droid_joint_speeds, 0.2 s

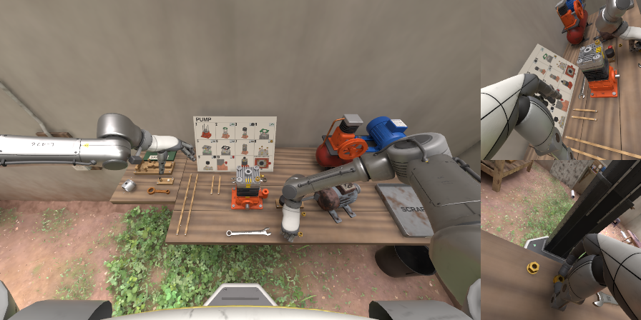R joints 64 44 -108 102 107 -55 -111, 395 -207 7, 0 0 -100, -97 24 0, 3, tips 17 37 122, 19 65 123, 7 47 75, -11 44 67. L joints 69 80 -91 129 60 -30 26, 548 235 280, 0 0 -100, -62 79 0, 104, tips 9 10 133, 25 -111 135, 7 -113 136, -11 -113 132. Torso joints 845. Base. Head 0 49. Camera 134 1 781, 66 0 -75, 0 -100 0

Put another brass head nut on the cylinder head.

[0.13, 0.13, 0.03, 0.25, 0.01, -0.08, 0.10, 1.00, 0.000, 0.000, 0.000, 0.000, 0.000, 0.000, 0.000, 0.001, -0.008, 0.000, 0.000, -0.009, 0.00, 0.00, 0.00, 0.00, 0.00, 0.00, 0.00, 0.01, 0.000, 0.000, 0.000, 0.000, 0.000, 0.000, 0.000, 0.000, 0.000, 0.000, 0.000, 0.000, 0.000, 0.000, 0.000, 0.00, 0.00, 0.00]
